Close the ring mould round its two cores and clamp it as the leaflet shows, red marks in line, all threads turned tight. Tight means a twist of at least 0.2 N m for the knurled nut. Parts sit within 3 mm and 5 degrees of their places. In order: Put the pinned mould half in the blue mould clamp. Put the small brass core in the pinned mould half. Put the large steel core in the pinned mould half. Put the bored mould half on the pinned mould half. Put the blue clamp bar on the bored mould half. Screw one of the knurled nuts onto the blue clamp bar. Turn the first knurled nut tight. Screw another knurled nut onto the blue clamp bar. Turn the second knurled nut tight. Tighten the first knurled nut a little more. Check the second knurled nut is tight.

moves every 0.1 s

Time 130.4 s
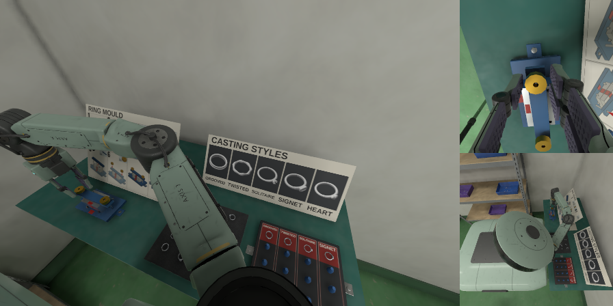C542 R371614333500600500535500594034e460561321 E520542

R500500500500447500500
R500500500500447500500
R500500500500447500500
R500501500500448500500
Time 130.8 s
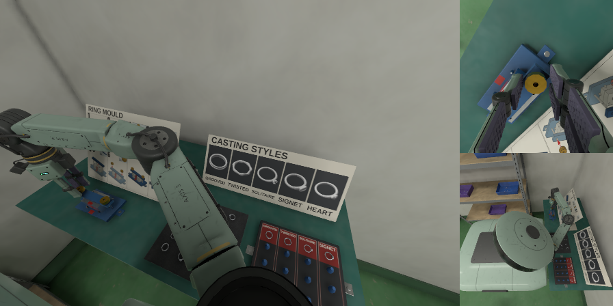C542 R371614333500600500458500591034e460563322 E520542

R500501500500447500500
R500500500500447500500
R500499500500448500500
R500500500500446500500
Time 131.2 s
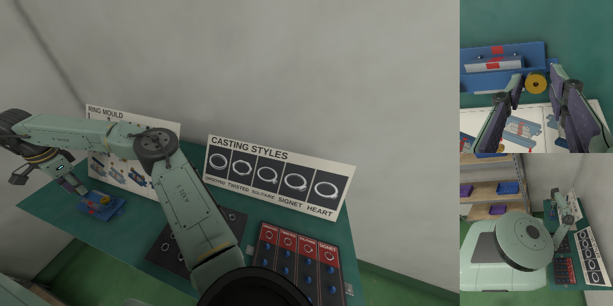C542 R371614333500600500406500533034e460564322 E520542

R500500500500448500500
R500500500500447500500
R500500500500447500500
R500500500500447500500
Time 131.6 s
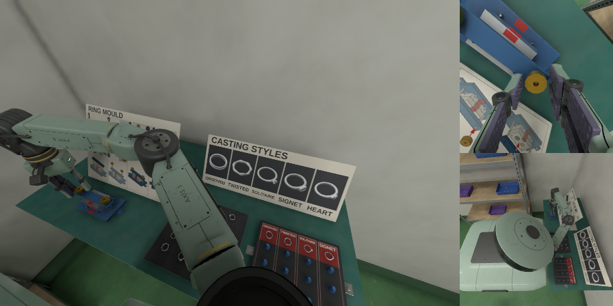C542 R371614333500600500410500457034e460565322 E520542

R500500500500448500500
R500500500500449500500
R500500500501457500500
R500500500501468500500
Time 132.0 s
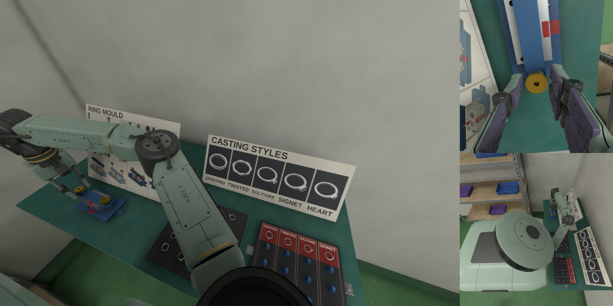C542 R371614333500600500458500409034e460565322 E520542

R500500500500482500500
hold
hold
R500500500500512500466
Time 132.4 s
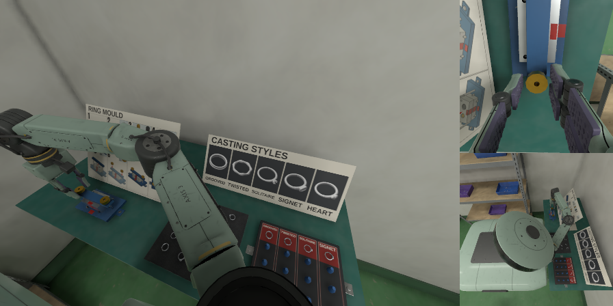C542 R371614333500600500466500406034e460565322 E520542

R500500500500526500500
R500500500500539500500
R500500500500548500500
R500500500500551500500
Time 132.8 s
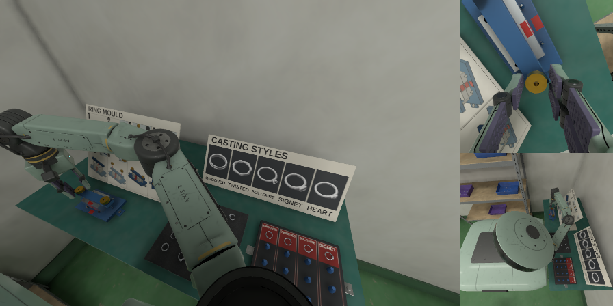C542 R371614333500600500418500443030e460565322 E520542

R500500500500552500500
R500500500500552500500e499502500
R499500499500552500500
R499500499500552500500
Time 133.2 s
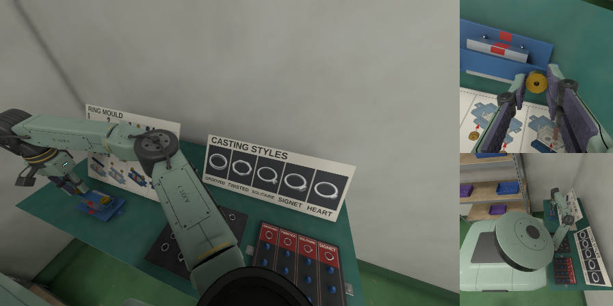C542 R371614333500600500402500518025e460565322 E520542

R499500499500552501500
R499500500500553501500
R499500500500553501500
R499500500500552501500
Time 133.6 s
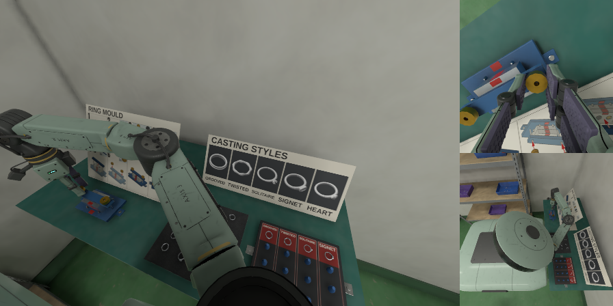C542 R371614333500600500444500583025e460564322 E520542

R498500500500553500500
R498500500500552500500
R498500500501553501500
R498500501501554501500
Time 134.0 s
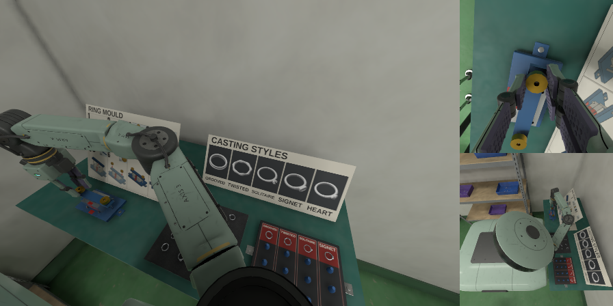C542 R371614333501600500519500598025e460563322 E520542

R499500501500553501500
R499500501500553501500
R499500501501552501500
R499499501501553500500
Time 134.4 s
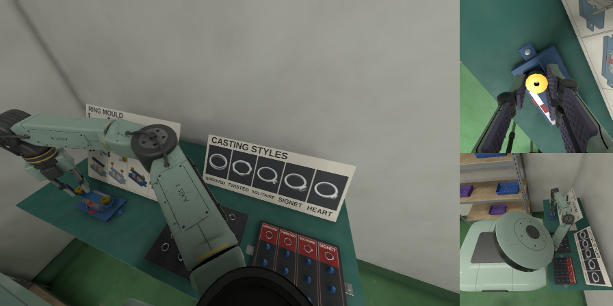C542 R371614333500600500583500556025e460561321 E520542

R499499501500552500500
R499499501500554501500
R499499501501553500500
R500499501500553500500
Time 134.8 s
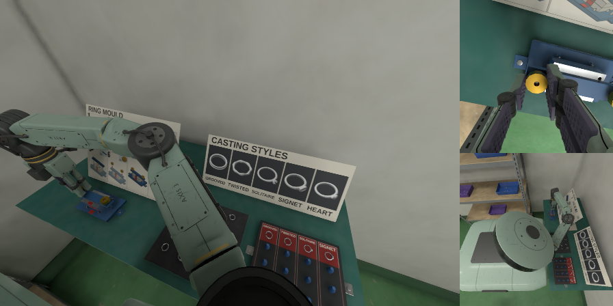C542 R371614333500600500598500481025e460560321 E520542

R500499501500552501500
R500499501501554500500
R500499501501552500500
R500499501500543500500
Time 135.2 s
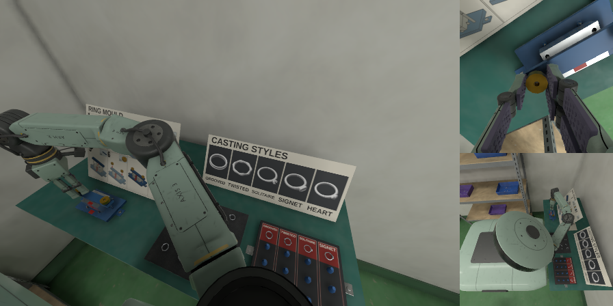C542 R371614333500600500557500418025e460558320 E520542

R500499501500531500510
R500499501500506500509
R500499500500482500500
R501500499500463500500
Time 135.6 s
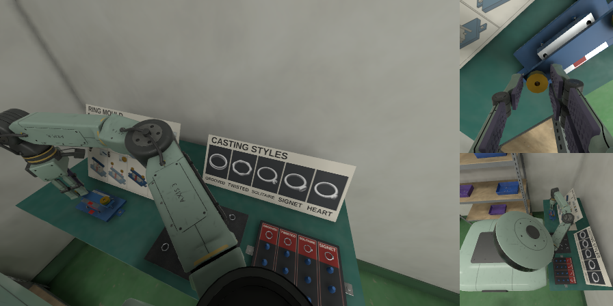C542 R371614333500600500559500420034e460557320 E520542

R500500500500452500500
R500500500500448500500
R500501500500448500500
R500501500500446500500
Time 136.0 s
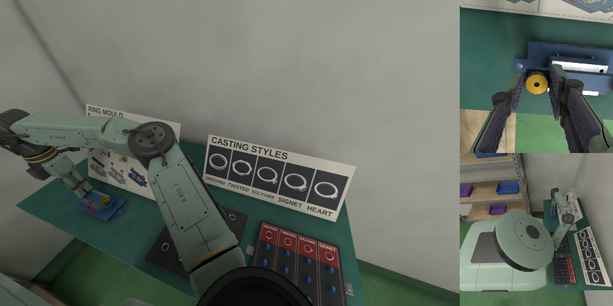C542 R371614333500600500599500484034e460559321 E520542

R500500500500448500500
R500500500500448500500
R500500500500447500500
R500500500500448500500
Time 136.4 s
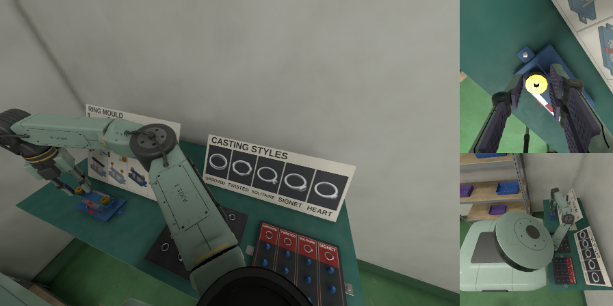C542 R371614333500600500581500559034e460561321 E520542

R500500500500447500500
R500500500500446500500
R500500500500448500500
R500500500500448500500
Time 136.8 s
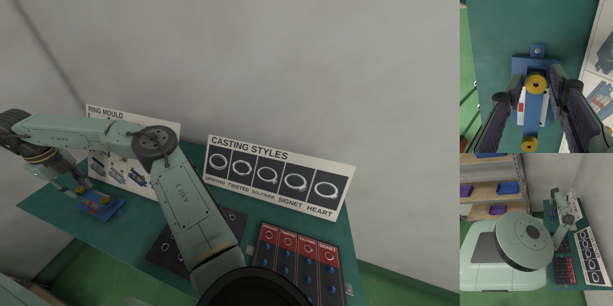C542 R371614333500600500516500599034e460562322 E520542

R500500500500447500500
R500500500500446500500
R500500500500447500500
R500500500500447500500
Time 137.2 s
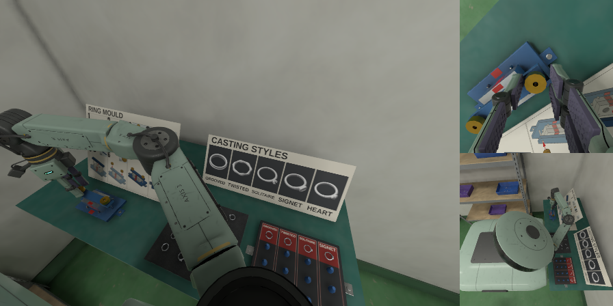C542 R371614333500600500440500580034e460563322 E520542

R500500500500447500500
R500500500500447500500
R500500500500447500500
R500500500500447500500
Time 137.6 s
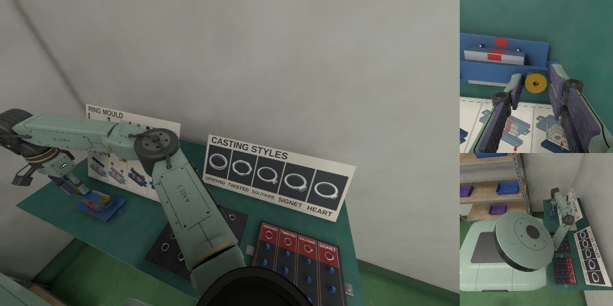C542 R371614333500600500401500514034e460564322 E520542

R500500500500447500500
R500500499501447500500
R500500499501448500500
R500500500500448499500
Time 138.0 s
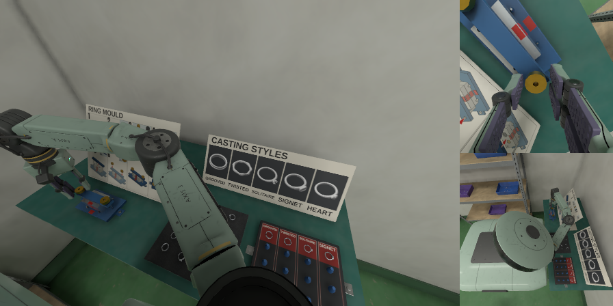C542 R371614333500600500421500439034e460565322 E520542

R500500501500448499500
R500501500500458500500
R500500500500468500500
R500500500500482500500
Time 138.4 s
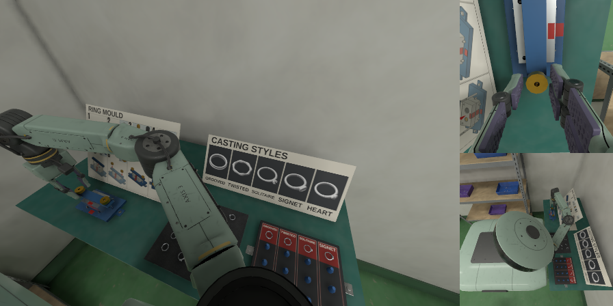C542 R371614333500600500466500406034e460565322 E520542

hold
hold
hold
R500500500500512500466
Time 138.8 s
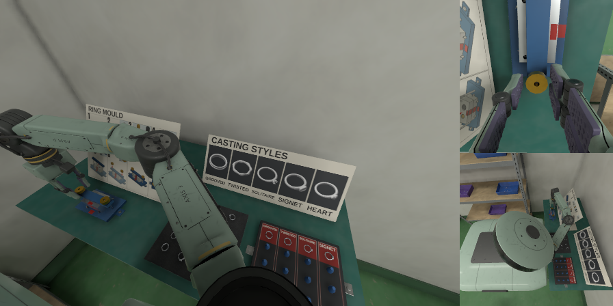C542 R371614333500600500466500406034e460565322 E520542

R500500500500526500500
R500500500500540500500
R500500500500548500500
R500500500500552500500
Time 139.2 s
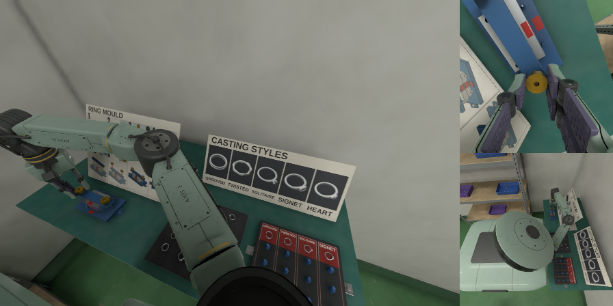C542 R371614333500600500417500444025e460565322 E520542

R500500500500554500500e499501500
R499500500500553500500
R499500500500553500500
R499500500500553500500
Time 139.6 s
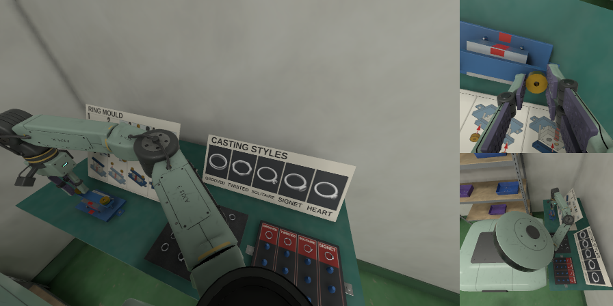C542 R371614333500600500402500520025e460565322 E520542

R499500500501552500500
R499500500501553500500
R499500500500553501500
R499500500500554501500
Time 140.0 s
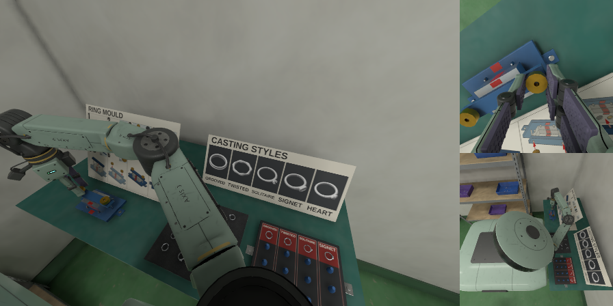C542 R371614333500600500446500584025e460564322 E520542

R499499500500554500500
R499499501501553500500
R499499501501553500500
R499499501501554501500
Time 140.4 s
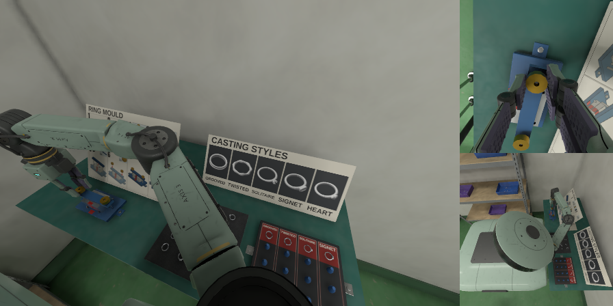C542 R371614333500600500522500597025e460562322 E520542

R499499501501552501500
R499499501501553500500
R499499501500553500500
R499499501500553500500
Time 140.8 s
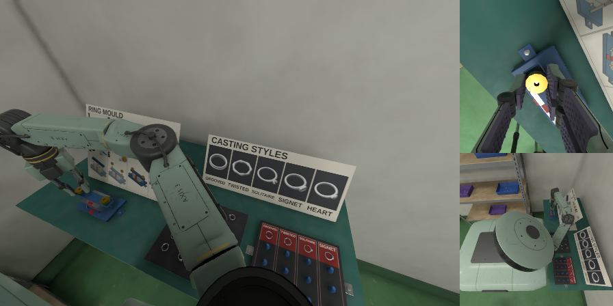C542 R371614333500600500585500552025e460561321 E520542

R499499501501552500500
R499499501501553500500e500498499
R500499501501554500500
R500499501500553500500
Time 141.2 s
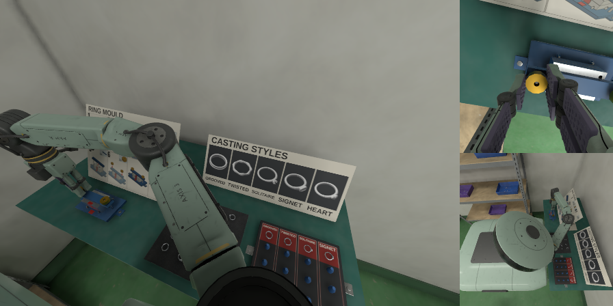C542 R371614333500600500597500476025e460560321 E520542

R500499501500554500500
R500499501500554500500
R500499501500551500500
R500499500501544500500
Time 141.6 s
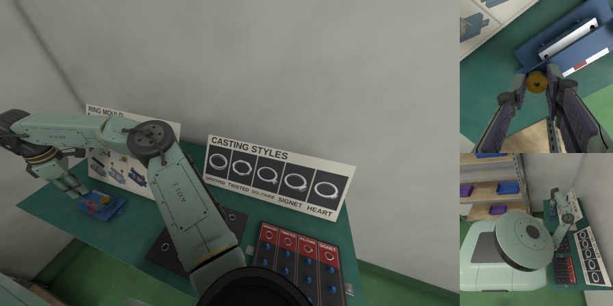C542 R371614333500600500553500415025e460558321 E520542

R500499500501531500510
R500499500500506500509
R500499500500481500500
R500500500500462500500
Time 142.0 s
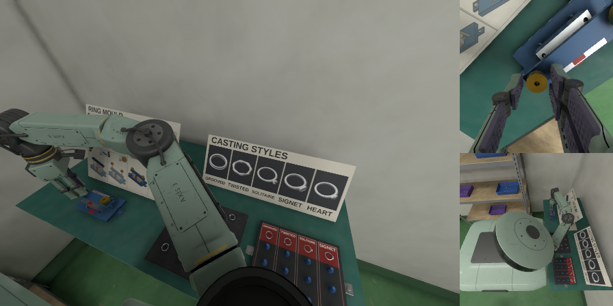C542 R371614333500600500555500416034e460558320 E520542

R500500500500451500500
R500501500500447500500
R500501500500447500500
R500500500500446500500
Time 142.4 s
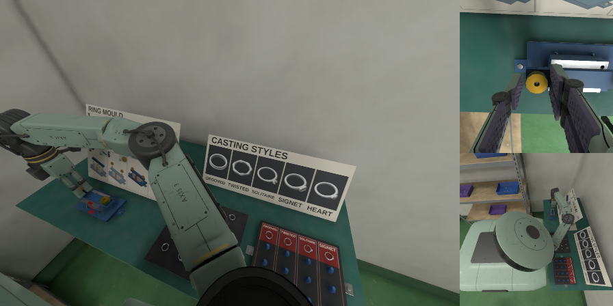C542 R371614333500600500598500480034e460559321 E520542

R500500500500446500500
R500500500500448500500
R500500500500448500500
R500500500500447500500
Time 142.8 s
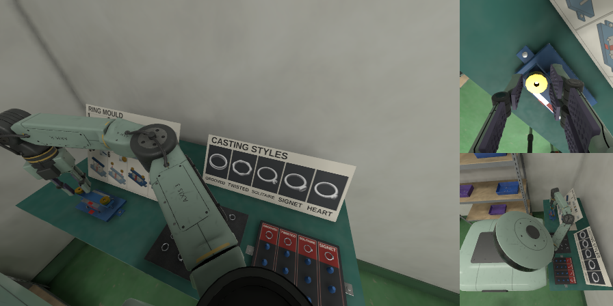C542 R371614333500600500583500556034e460561321 E520542

R500500500500446500500
R500500500500447500500
R500500500500447500500
R500500500500447500500
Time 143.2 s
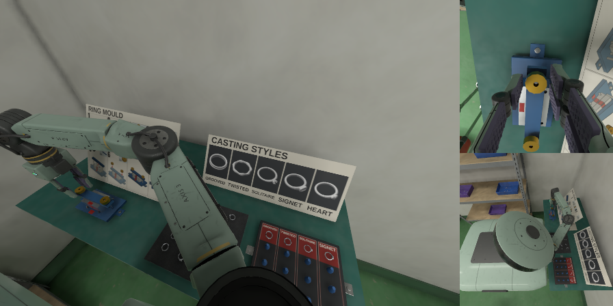C542 R371614333500600500518500598034e460562322 E520542

R500500500500447500500
R500500500500447500500
R500500500500447500500
R500500500500447500500
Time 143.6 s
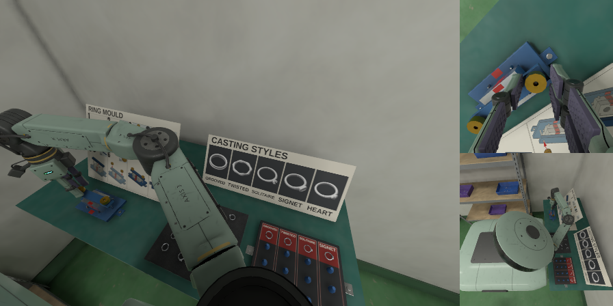C542 R371614333500600500442500581034e460563322 E520542

R500500500500448500500
R500500500500447500500
R500500500500446500500
R500500500500446500500
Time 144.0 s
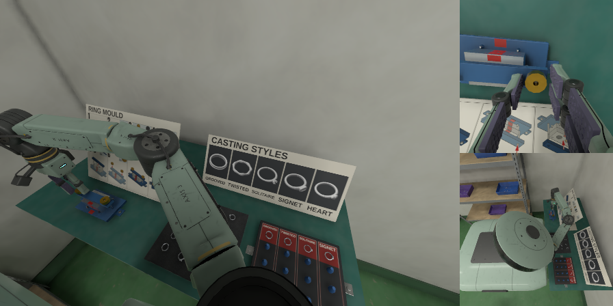C542 R371614333500600500401500516034e460564322 E520542

R500500500500446500500
R500500500500446500500
R500500500500447500500
R500501500500447500500
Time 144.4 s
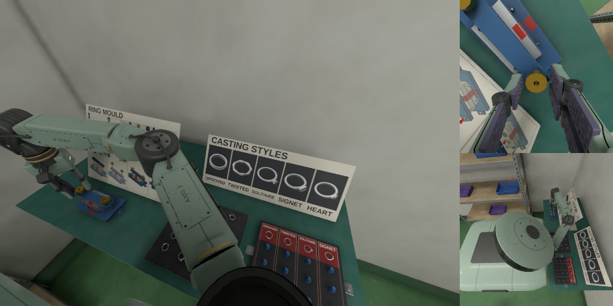C542 R371614333500600500421500439034e460565322 E520542

R500501500500449500500
R500500500501458500500
R500499500501468500500
R500499500500482500500
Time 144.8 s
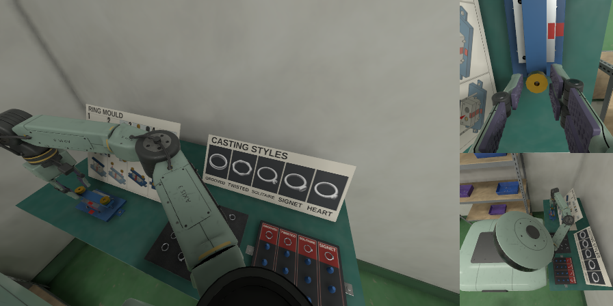C542 R371614333500600500466500406034e460566322 E520542

hold
R499500500500499500500
hold
hold
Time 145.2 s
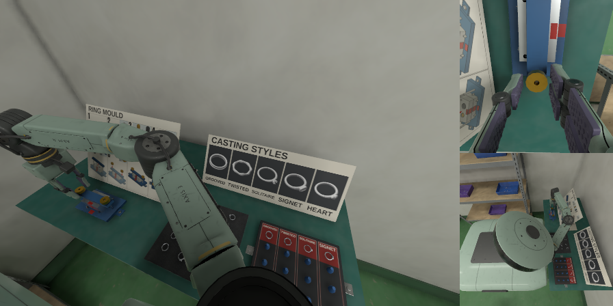C542 R371614333500600500468500405034e460566322 E520542

R500500500500513500466
R500500500500527500500
R500500500500540500500
R500500500500549500500
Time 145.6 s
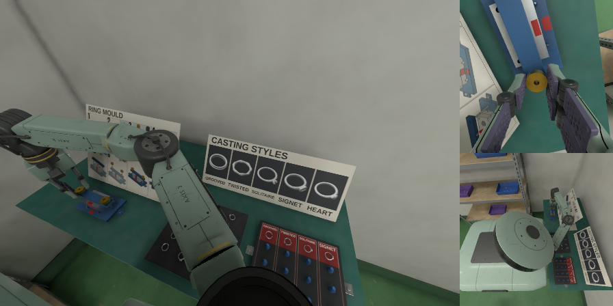C542 R371614333500600500429500429026e460565322 E520542

R500500499500554500500
R500500499500554500500
R500500499500553500500e501501500
R500500499500553501500
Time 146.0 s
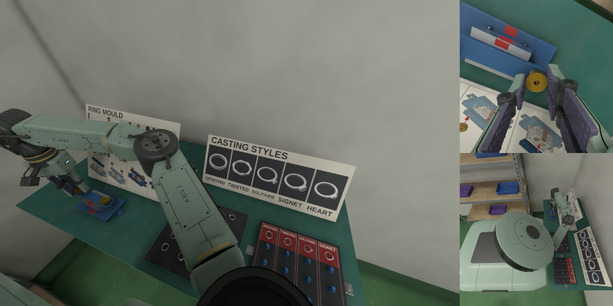C542 R371614333500600500400500501025e460565322 E520542

R499500499500554501500
R499500499500555500500
R499500499500554500500
R499500500500553501500
